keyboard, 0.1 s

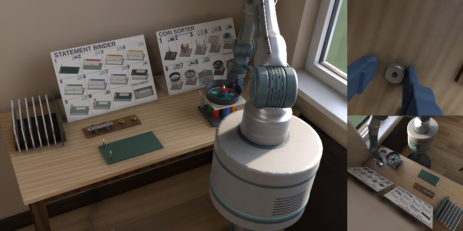R 321 1062 1616, 0 100 0, 50 0 -87, 43. Base. Camera 1076, 2 59 81, 100 -3 0

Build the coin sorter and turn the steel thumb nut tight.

> w1 x8
